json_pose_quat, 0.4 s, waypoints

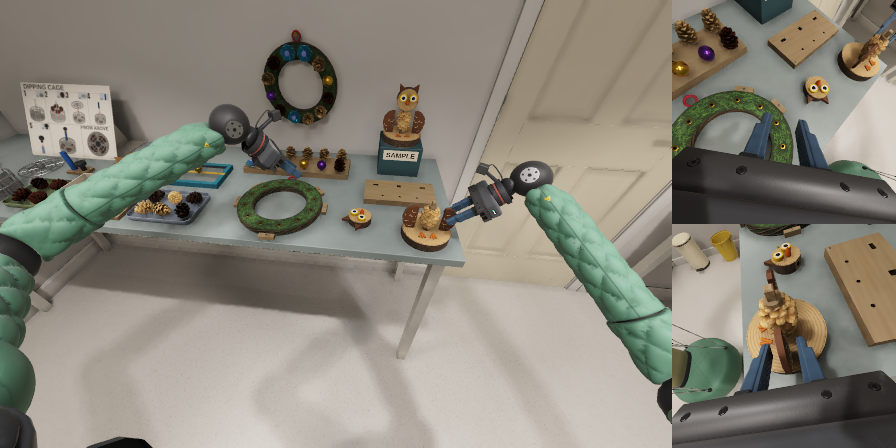R 771 -225 83, 0 74 -68, 100 0 0, 32. L 786 230 186, 38 -54 -75, -82 -58 0, 32. Base. Camera 145 13 586, 73 11 -67, 15 -99 0
{"right": {"position": [0.771, -0.225, 0.083], "rotation": [0.285, -0.647, -0.648, -0.284], "gripper": 0.032}, "left": {"position": [0.786, 0.230, 0.186], "rotation": [0.164, 0.829, -0.431, 0.315], "gripper": 0.032}, "base": [0.000, 0.000, 0.000]}

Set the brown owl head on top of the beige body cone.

{"right": {"position": [0.772, -0.248, 0.111], "rotation": [0.284, -0.650, -0.645, -0.285]}, "left": {"position": [0.788, 0.191, 0.163], "rotation": [0.157, 0.837, -0.407, 0.329], "gripper": 0.075}, "base": [0.000, 0.000, -0.001]}
